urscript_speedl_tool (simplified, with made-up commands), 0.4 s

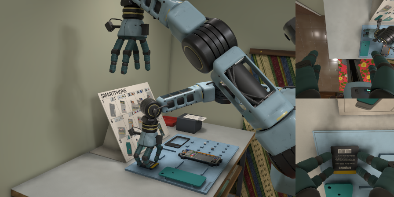R 24 477 1050, 0 100 0, 49 0 87, 48, tips 19 -32 116, 19 32 117, -19 32 117, -19 -32 117. L -43 87 841, 0 100 0, 48 0 88, 112, tips 19 66 131, 19 -66 131, -19 -66 131, -19 66 131. Base. Camera 497, 1 21 98, 100 -5 0

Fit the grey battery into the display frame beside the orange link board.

right: speedl(in_tool([-0.001, -0.001, 0.005, 0.00, 0.00, 0.00]), a=5)
right: rq_move(197)
right: set_thumb([0.000, 0.009, 0.000])
right: set_index([0.000, -0.015, 0.000])
right: set_middle([0.000, -0.015, 0.000])
right: set_ring([0.000, 0.014, -0.001])
left: speedl(in_tool([0.000, 0.000, 0.000, 0.00, 0.00, 0.00]), a=5)
left: rq_move(0)
left: set_thumb([0.000, 0.000, 0.000])
left: set_index([0.000, 0.000, 0.000])
left: set_middle([0.000, 0.000, 0.000])
left: set_ring([0.000, 0.000, 0.000])
set_base([0.000, 0.000, 0.000])
